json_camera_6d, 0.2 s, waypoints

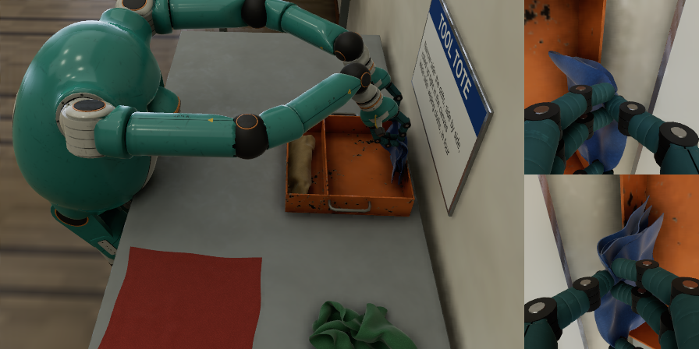R 345 -93 1310, 58 53 62, -82 36 46, 0, tips 0 -6 145, 12 8 145, -12 6 147. L 348 -165 1378, 58 63 51, 81 -43 -39, 0, tips 0 3 146, 12 -6 147, -12 -5 147. Base. Camera 1022, 0 -70 -71
{"right": {"position": [0.345, -0.093, 1.310], "rotation": [-0.019, 0.770, -0.638, -0.815, 0.357, 0.456], "gripper": 0.000, "thumb": [0.000, -0.006, 0.145], "index": [0.012, 0.008, 0.145], "middle": [-0.012, 0.006, 0.147]}, "left": {"position": [0.348, -0.165, 1.378], "rotation": [0.027, -0.645, 0.763, 0.811, -0.432, -0.394], "gripper": 0.000, "thumb": [0.000, 0.003, 0.146], "index": [0.012, -0.006, 0.147], "middle": [-0.012, -0.005, 0.147]}, "base": [0.000, 0.000, 0.000]}

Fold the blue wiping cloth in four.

{"right": {"position": [0.342, -0.091, 1.313], "rotation": [-0.019, 0.770, -0.638, -0.815, 0.357, 0.456], "gripper": 0.000, "thumb": [0.000, 0.022, 0.126], "index": [0.012, -0.011, 0.135], "middle": [-0.012, -0.019, 0.133]}, "left": {"position": [0.345, -0.162, 1.381], "rotation": [0.026, -0.645, 0.764, 0.816, -0.427, -0.389], "gripper": 0.001, "thumb": [0.000, -0.028, 0.124], "index": [0.012, 0.020, 0.133], "middle": [-0.012, 0.020, 0.133]}, "base": [0.000, 0.000, 0.000]}
